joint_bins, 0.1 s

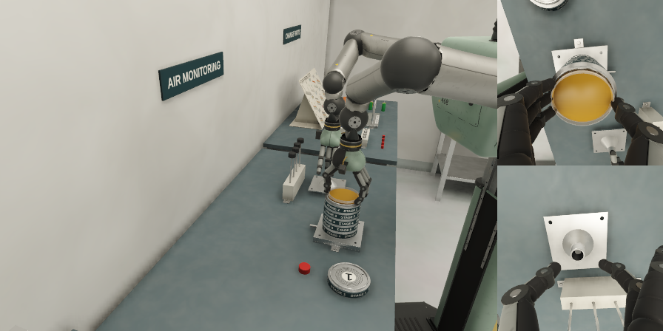R joints 105 63 -126 128 -68 -8 83, 381 -305 105, 0 1 -100, 36 93 1, 54, tips 0 -37 145, 23 101 130, 0 34 147, -23 103 129. L joints 105 10 -111 113 -67 7 -21, 409 -1 156, -2 0 -100, 84 -54 -1, 84, tips 0 55 145, 23 -42 147, 0 -47 147, -23 -42 147. Torso joints 779. Base. Camera 721 896 681, -2 -90 -43, -100 3 -1

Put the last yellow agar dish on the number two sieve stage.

128 128 128 128 128 128 128 108 128 128 128 128 128 128 128 128 128 128 128 128 128 128 128 128 128 128 128 177 128 130 127 128 127 127 128 127 127 128 127 127 128 128 128 128
